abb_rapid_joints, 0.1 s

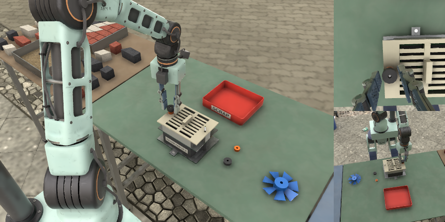R joints -40 23 -29 108 14 52 170, 464 126 130, 0 0 -100, 24 -97 0, 35. Torso joints 327. Base. Camera -88 -404 812, 52 52 -68, 67 -74 -6
MoveAbsJ [-39.9,23.1,-28.8,108.5,14.0,51.8,170.2], vmax, fine, tool0;
g_MoveTo 35.1;
Set_torso [326.6];
Set_base [0.0,0.0,0.0];

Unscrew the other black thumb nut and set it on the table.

g_MoveTo 17.0;
